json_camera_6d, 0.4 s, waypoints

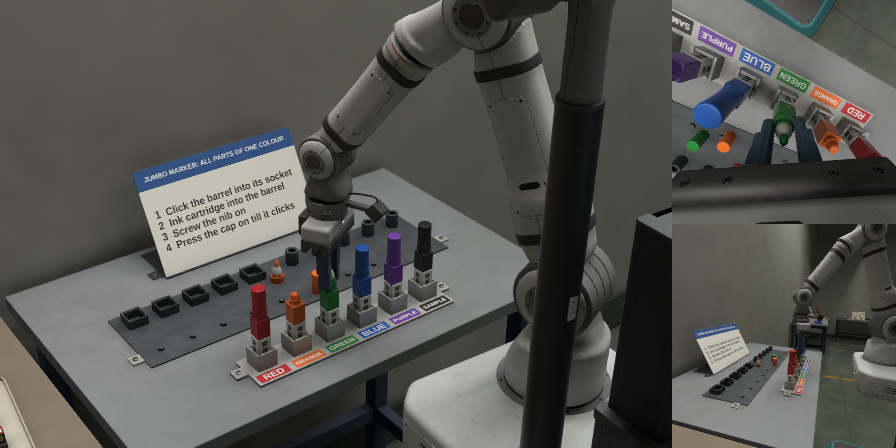R -12 86 1709, 1 87 50, -38 46 -80, 23. Base. Camera 1036, -1 -87 -49
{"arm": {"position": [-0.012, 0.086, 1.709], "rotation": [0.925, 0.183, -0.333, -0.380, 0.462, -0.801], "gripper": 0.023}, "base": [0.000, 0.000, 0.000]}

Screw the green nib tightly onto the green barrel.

{"arm": {"position": [-0.012, 0.086, 1.709], "rotation": [0.924, 0.185, -0.335, -0.383, 0.462, -0.800], "gripper": 0.038}, "base": [0.000, 0.000, 0.000]}
